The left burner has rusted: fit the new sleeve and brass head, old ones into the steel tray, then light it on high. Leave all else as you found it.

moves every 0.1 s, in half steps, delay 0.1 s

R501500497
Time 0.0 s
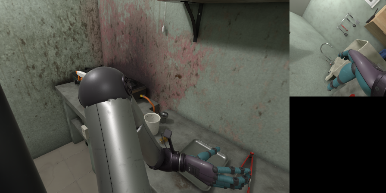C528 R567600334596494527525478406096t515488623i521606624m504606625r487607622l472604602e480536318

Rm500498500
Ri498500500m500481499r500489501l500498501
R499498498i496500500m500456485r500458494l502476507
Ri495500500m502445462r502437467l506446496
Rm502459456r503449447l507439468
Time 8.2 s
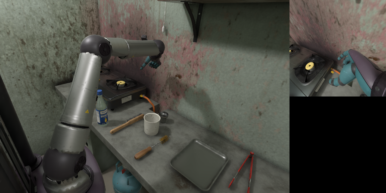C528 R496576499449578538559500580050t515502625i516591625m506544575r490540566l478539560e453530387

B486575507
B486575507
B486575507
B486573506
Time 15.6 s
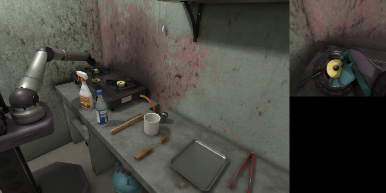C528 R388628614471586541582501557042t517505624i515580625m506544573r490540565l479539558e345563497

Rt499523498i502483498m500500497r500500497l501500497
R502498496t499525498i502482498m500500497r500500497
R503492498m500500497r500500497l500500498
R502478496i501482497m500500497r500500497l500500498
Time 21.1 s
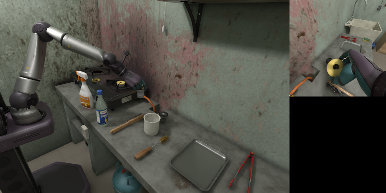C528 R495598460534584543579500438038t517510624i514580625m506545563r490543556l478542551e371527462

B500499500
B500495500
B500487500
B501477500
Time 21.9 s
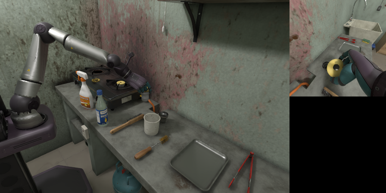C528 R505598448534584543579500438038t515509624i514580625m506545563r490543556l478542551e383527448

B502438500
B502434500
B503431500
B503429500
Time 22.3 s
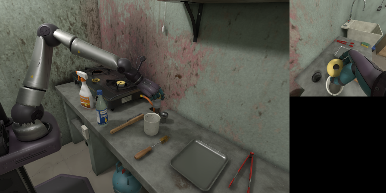C528 R522598427534584543579500438038t515509625i514580625m506545563r490543556l478542551e401527426

B502428500
B502429500
Rt503522497 B502432500
B502436500
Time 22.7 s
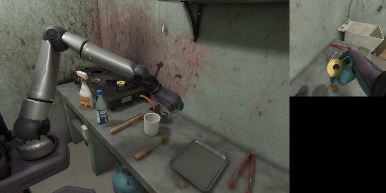C528 R541598404534584543579500438038t515509624i514580625m506545563r490543556l478542551e419527403

B502441500
B502446500
B502453500
B501462500
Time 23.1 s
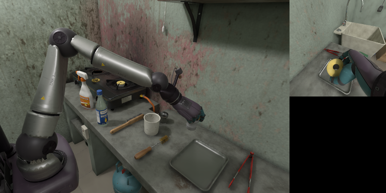C528 R556598385534584543579500438038t517510624i514580625m506545563r490543556l478542551e434527385

B501471500
B501480500
B501490500
hold
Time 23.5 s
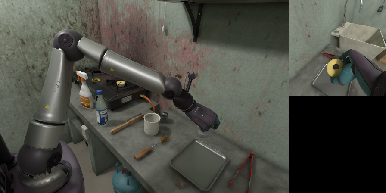C528 R564598376533584543579500438038t517510624i514580625m506545563r490543556l478542551e440527378

hold
R511532514498500501500 B500500500
R527568528497502502500
R537598540495502503500
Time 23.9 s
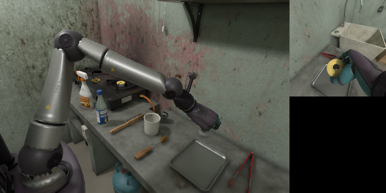C528 R564601377533584542579500438038t517510624i514580625m506545563r490543556l478542551e443529381

R539604544495502503500
R535604540497502502500
R530608533497502502500
R523612526t500521498
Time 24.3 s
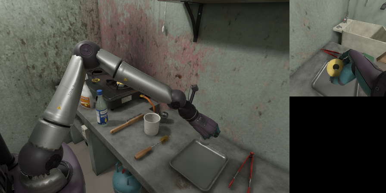C528 R571619385532586539578500437038t517510624i514580625m506545563r490543556l478542551e453539389

R516612518498500501500
R509594511
R506570506
R504546502
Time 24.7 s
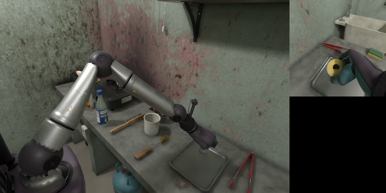C528 R574637388531587538578500437038t516509625i514580625m506545563r490543556l478542551e461547391

R501532502
R500520500
R500514500
hold
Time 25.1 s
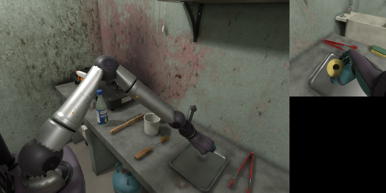C528 R575643389531587539578500437038t516509625i514580625m506545563r490543556l478542551e464549391

hold
hold
Rt500520498i502481497
Rt500509499i501491499
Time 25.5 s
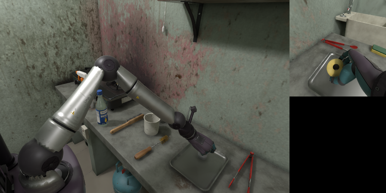C528 R575643388532587539578500437038t517509625i514580625m506545563r490543556l478542551e464549391

R499502498t500499500i500501500
Rt500497500i500503500
Rt500496500i500504500
Rt499492500i500510500m500499504r500499502l500499501
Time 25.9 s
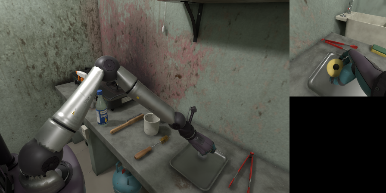C528 R575644389531587539578500437042t517507625i514583625m506545563r490543556l478542551e464549391

Rt499495500m500499506r500499504l501497503
Rt499498500i501505500m500500506r500497505l500498504
Rt499501500m500500506r500499506l501499506
R499494498m500500505r500500504
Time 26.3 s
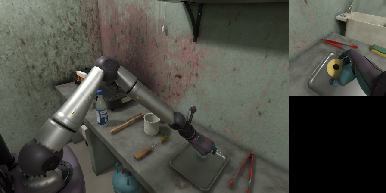C528 R575644389532587539578500437051t516502625i515592625m506544569r490541560l478540554e464549391

R499488498m500500504r500501503l501500504
R499488498r500500502
hold
Rm500500501r500499501
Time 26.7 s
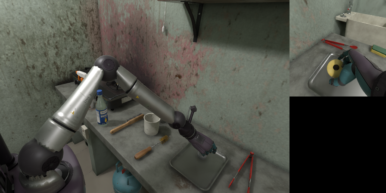C528 R575642389532587539578500437050t515502625i515591625m506544574r490541565l479540559e463549391

Rr500499501
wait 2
Rt500504500i500495500
hold
Rt500504500i500495500
Rt500504500i500495500
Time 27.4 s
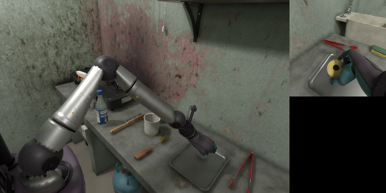C528 R575642389532587539578500437045t515506625i515587625m506544574r490540566l479540559e463548391

Rt500504500i500495500
Rt500504500i500495500
Rt500502500i500497500
Rt500507500i500493500m500500498r500501498l500500499
Rt501511500i501488500m500500497r500500497l500500497
Rm500500497
R499496498t501512499i501488499m500500497r500500497
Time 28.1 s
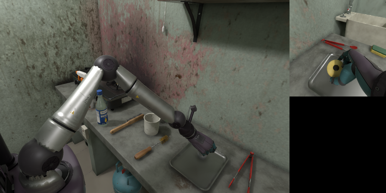C528 R575642389532587539578500437040t515508625i515582626m506544572r490540564l479540557e463548391

R499488498t500513499m500500497r500500497l501501498
R499480498m500500497l501501498
R499468498m500500497r500500497l501501498
R493466493m500500497l500500498
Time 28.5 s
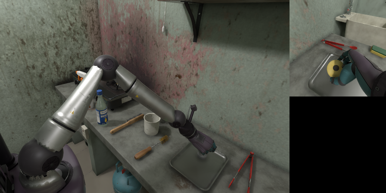C528 R575640388532587538578499437040t515508624i515582626m506544568r490540561l479540555e462548392

R475472468
R455482441m500500497r500501498l500500498
R442488423
R439498422
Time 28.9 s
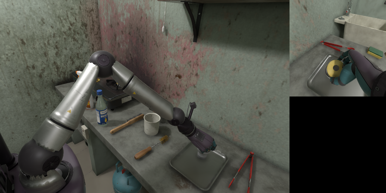C528 R570636383532587538578499437040t515508624i515582626m506544565r490541558l479541552e460539384

R445518431m500501498r500501499l500501499
R455544448
R474568469
R489580486t502512500r499501499
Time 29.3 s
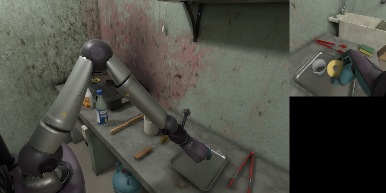C528 R561640372532587538578499437041t515508624i515583626m506545563r490542557l478542551e464532369

R497572495
R499554498
R497534499
R497526499
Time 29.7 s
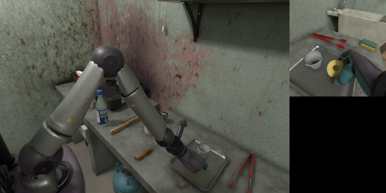C528 R561652371532587538578499437041t516508625i515582625m506545563r490542556l478542551e473536366

R499516498
R499512498
hold
hold
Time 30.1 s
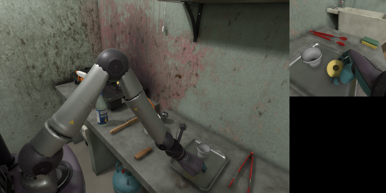C528 R561655371531587539578500437041t516508625i515582625m506545563r490542556l478542551e475538366

hold
Rt500508500i500493500
Rt500502500i500498500
Rt500498500i500502500
Rt500496500i500503500
Rt500494500i500508500m500500501r500500501l500500501
R499500498t500493500i500509500m500499505r500500503l501498503
Rt500497500i500506500m500499506r500499503l501498505
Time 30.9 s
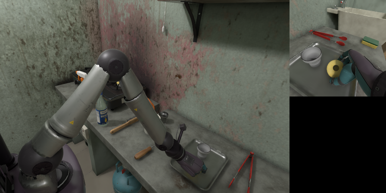C528 R561655371532587539578500437049t515503625i515589626m506545563r490542557l478542552e475538366

Rm500500506r500498507l500499504
R499494498m500500506l500500502
R499482498m500500505r500500503l500500502
R498460504m500499504r500500502
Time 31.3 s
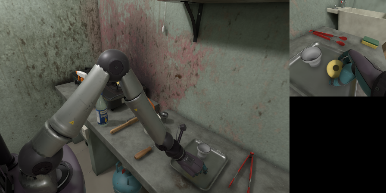C528 R561655371532587539578500437053t515501625i515593626m506544571r490540564l478540556e474537366

R494426513r500500502l500500502
R489400528500498500500m500500501
R486386545500494500500l501500501
R482392561500486500500l501500501
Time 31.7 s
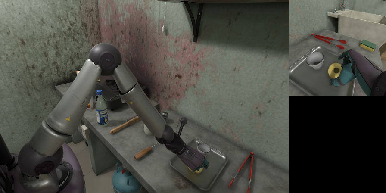C528 R560643374531587539578499438052t515501625i515593626m506543574r490540566l478540558e461532372

R476416582500474500500
R471444596500466500500l500499501
R468468603500458500500
R468478607500456500500
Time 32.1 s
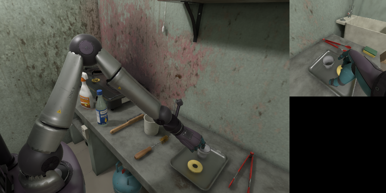C528 R555629388525587543587499450053t515501625i515593626m506544574r490540566l478539559e451527373

R469482605503454501500
R468482607503454501500
R468480607502454499500
R468482610500454500500
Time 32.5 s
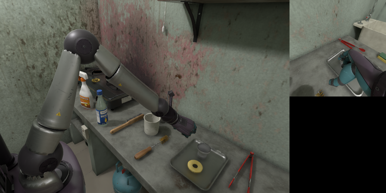C528 R550627407513587548597500475053t515501625i515593626m506544574r490540566l478539559e454524365

R468482610500454500500
R468482610501454502500
R467482613503454501500
R467482616502454499500
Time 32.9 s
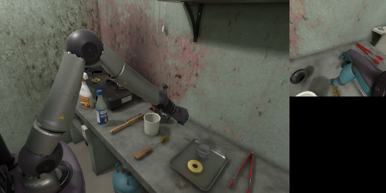C528 R544624426499587549600500502053t515501625i515593626m506544574r490540566l478539559e458525362

R466484618502456499500
R468484607500460500500e526524522
R479490572501472502500e516518518
Re509510511
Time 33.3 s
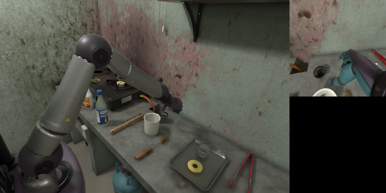C528 R538622445487587548596500527053t515501625i515593626m506544574r490540566l478539559e463529364

R495496508
R497496499502500499500
hold
hold
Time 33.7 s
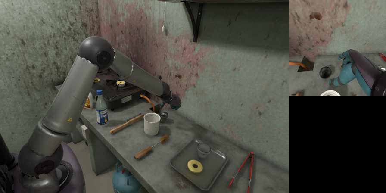C528 R537621448485587547595500530053t515501625i515593626m506544574r490540566l478539559e463529365

R495532515i500499500
R490566532t500502500i500498500
R485594547t500507501i501493501m500500497r500500498l501501498
R483596548t500501500i500499500m500499500r501500500l501500500
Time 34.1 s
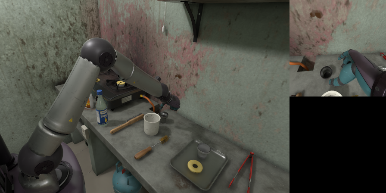C528 R536628451485587547595500530051t515502625i515591626m506544574r490540566l478539559e467533368

R485578540t500504500i500495500m500500499r500500499l501500499
R488560529t500498499i500502499m500500501r500500501l500500501
R491540520t500504500i500496500m500500499r500500499l500500499
R494528513t500497500i500504500m500500501r500500501l500500501
